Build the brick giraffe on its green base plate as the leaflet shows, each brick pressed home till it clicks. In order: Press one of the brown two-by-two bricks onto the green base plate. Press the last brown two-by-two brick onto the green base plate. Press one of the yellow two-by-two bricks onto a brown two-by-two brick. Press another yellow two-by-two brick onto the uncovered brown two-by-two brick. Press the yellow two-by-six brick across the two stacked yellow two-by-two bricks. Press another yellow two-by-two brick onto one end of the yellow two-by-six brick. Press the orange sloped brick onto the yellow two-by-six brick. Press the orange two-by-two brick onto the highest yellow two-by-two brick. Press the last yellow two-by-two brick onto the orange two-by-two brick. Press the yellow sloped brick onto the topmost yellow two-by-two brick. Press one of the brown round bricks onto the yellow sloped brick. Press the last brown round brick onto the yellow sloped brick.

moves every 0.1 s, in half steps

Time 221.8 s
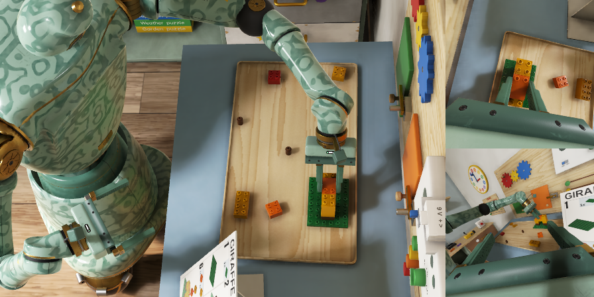C560 R422842416587507549547517413110e329892404 L523887444496587451400501509031e485835529

L498502501502500499517
L498500501
hold
hold
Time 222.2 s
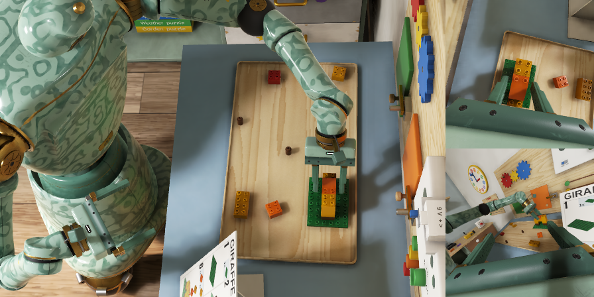C560 R423842416587507549547517413110e329892404 L523887444496588452400501509048e485835530

hold
hold
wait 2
L500478500
L494458501500498500503
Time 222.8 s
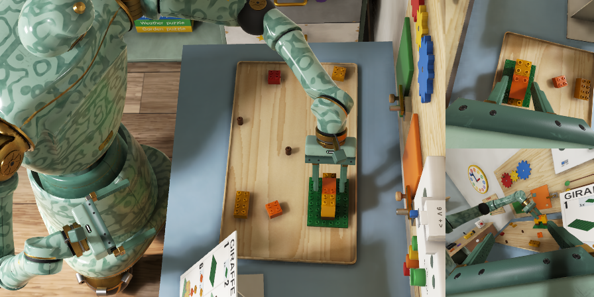C560 R423842416587507549547517413110e329892404 L523884444497588452400501509048e485834530

L462460497496492502500
L426480495494484501500
L410504493489474500503
L409520491485468500505
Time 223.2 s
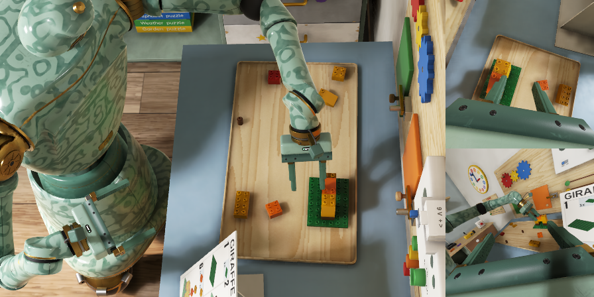C560 R423842416587507549547517413110e329892404 L509882443504585448400502495056e487832539

L412534492483464501500
L418540492485464500500
L430542495487468499500
L447538494488474498500
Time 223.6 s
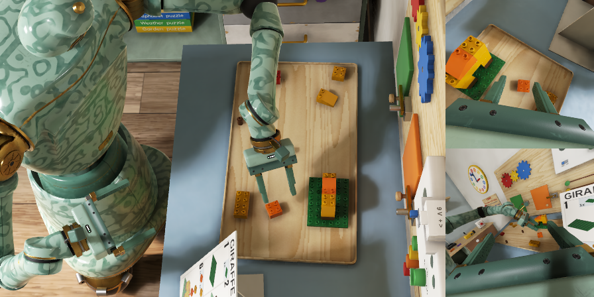C560 R423842416587507549547517413110e329892404 L494890441519579442404502471056e486839544

L468528496491482499500
L481518497494490501503
L492508501
hold
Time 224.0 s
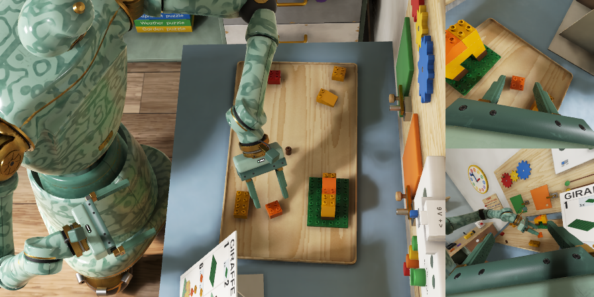C560 R423842416587507549547517413110e329892404 L491894441523577440406501465059e485843545

hold
hold
hold
L502504495500498500494
L505512491500498500487
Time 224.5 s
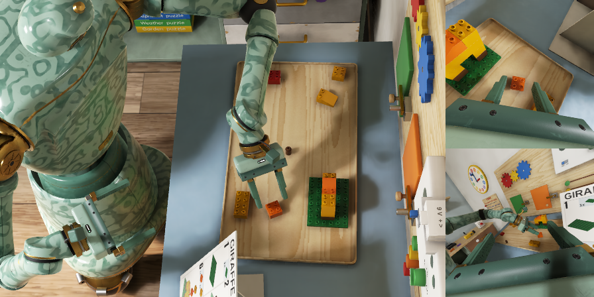C560 R423842416587507549547517413110e329892404 L491895440523577440407501464046e485843544

L506520489
L507526491
L501528493
L501526497
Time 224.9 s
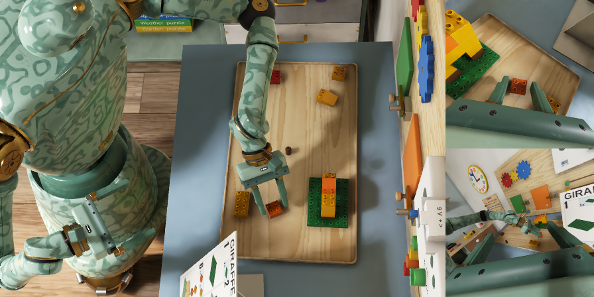C560 R423842416587507549547517413110e329892404 L492900438523577441407501464046e484847542

L500518500
L501510502
L500504500
hold
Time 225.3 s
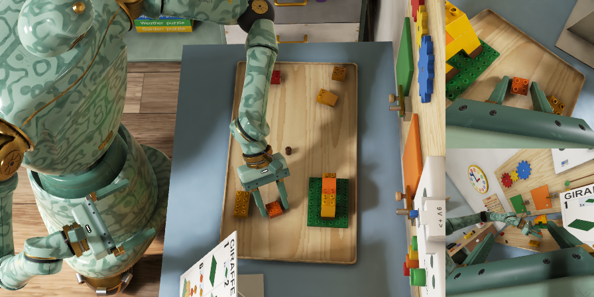C560 R423842416587507549547517413110e329892404 L493902438523577441407501464046e484848542

hold
L498498501500500500460
L498498501500500500460
L498498501500500500469
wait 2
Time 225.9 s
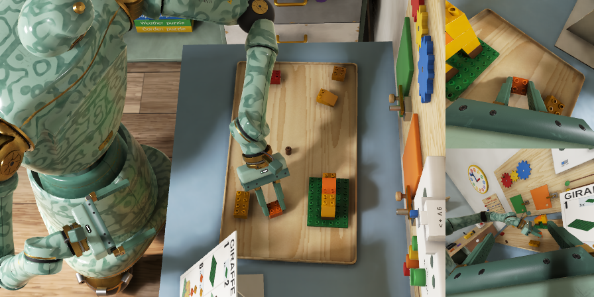C560 R423842416587507549547517413110e329892404 L492902438523577441407501464031e484848542

hold
L500478500
L503454501500502500500
L512428502499510498500
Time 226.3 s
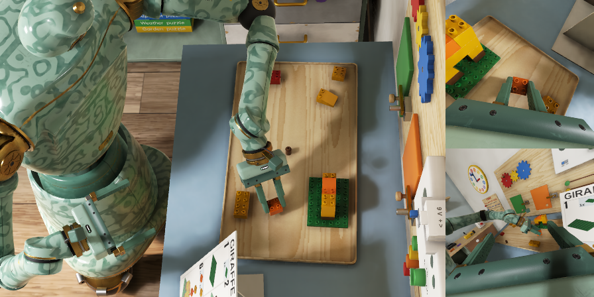C560 R423842416587507549547517413110e329892404 L493896438523577440406501465031e485846542

L525412502502518499500
L547410504502528499500
L570420505500534500500
L592442506500536500500
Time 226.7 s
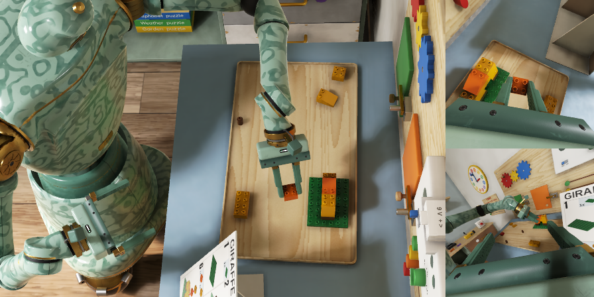C560 R423842416587507549547517413110e329892404 L504879439510577437401501485031e487835545

L600466505500534500500
L589486505497532499500
L572502506499526498500
L548506505499516498500
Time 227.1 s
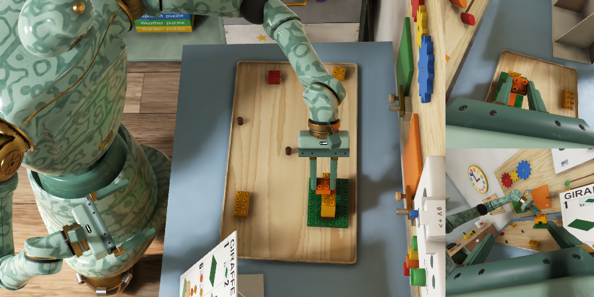C560 R423842416587508548547517413110e329892404 L521877440496577436400500506031e486834538

L525506502499508498500
L510504502499504498500
hold
hold
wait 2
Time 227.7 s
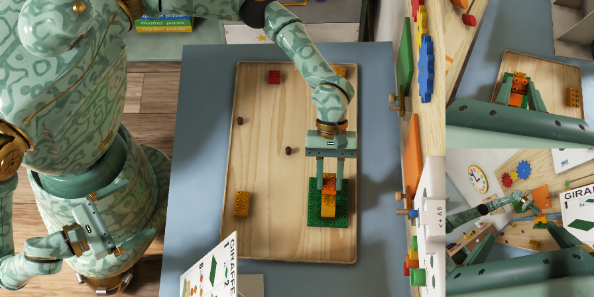C560 R423842416587507549547517413110e329892404 L523877440495577436400501509031e486835536

hold
L500498500
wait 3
L498500490
L498500479
L496502476
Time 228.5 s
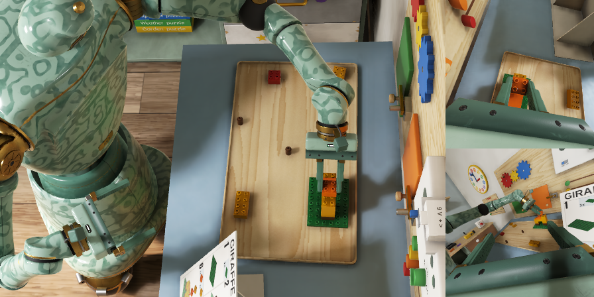C560 R423842416587507549547517413110e329892404 L523878438495577436400501509031e486835533

L497502477
L497504484
L497504488
L498504496
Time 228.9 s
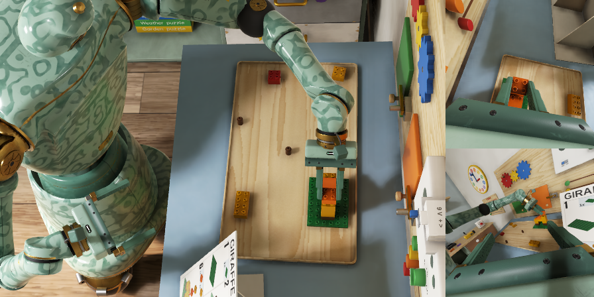C560 R423842416587507549547517413110e329892404 L522878434495577436400501509031e485835529

L499504498
L500504500
L498504501
L499504503
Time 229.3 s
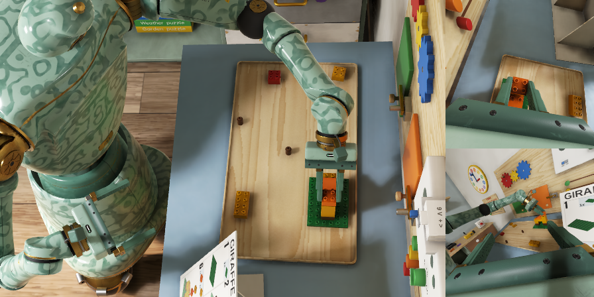C560 R423842416587507549547517413110e329892404 L522880434495577436400501509031e485836529

L501504502
L500508500
L499512498
L498516496
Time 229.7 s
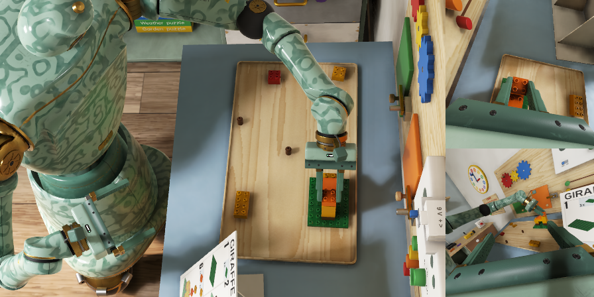C560 R423842416587507549547517413110e329892404 L523880434495576436400501509031e485837529

L498520496
L498516496
hold
hold
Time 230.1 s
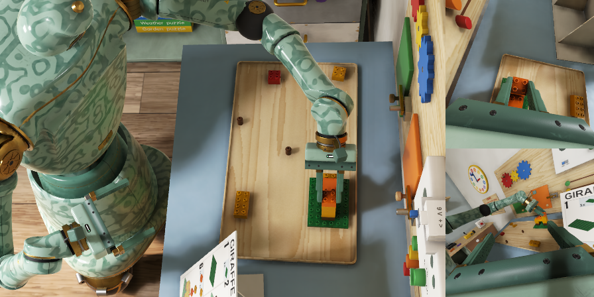C560 R422842416587507549547517413110e329892404 L523881434495576436400501509031e484837529

hold
hold
L499508498
L500500500502500499517
hold
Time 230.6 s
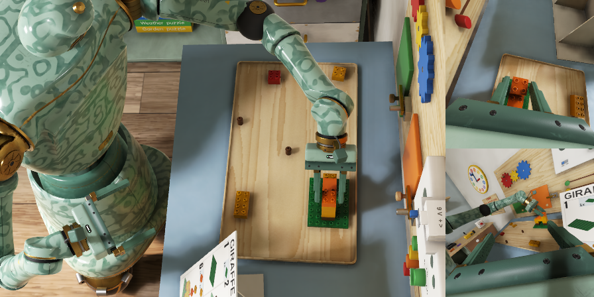C560 R423843416587507549547517413110e329892404 L523881434495577436400501509048e485837529

L500496500
hold
hold
hold
